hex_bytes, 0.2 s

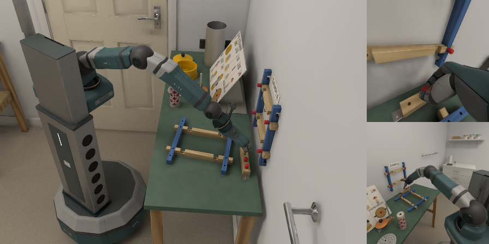R 292 1022 1027, 40 88 25, 54 0 -84, 4, tips 15 32 124, 16 60 125, 7 44 67. Base. Camera 1095, 1 65 76, 100 -2 0

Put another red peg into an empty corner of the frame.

82F72C6CD8047F17F8FFF800800800800800800800800800800800800
